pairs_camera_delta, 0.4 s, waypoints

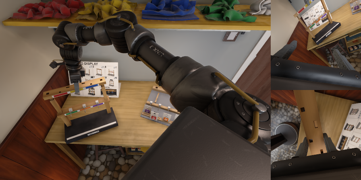R -311 -15 701, -19 74 65, -39 -66 64, 43. L -304 370 419, -12 -47 88, 71 58 40, 110. Base. Head -45 46. Camera 825, 0 -70 -72

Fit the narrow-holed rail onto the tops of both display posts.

R: position x=+1 y=+8 z=+8 rotation rx=+0.0 ry=+0.0 rz=-0.1 grip=-20 | L: position x=+0 y=+0 z=+0 | head pan=-0.1 tilt=+0.0
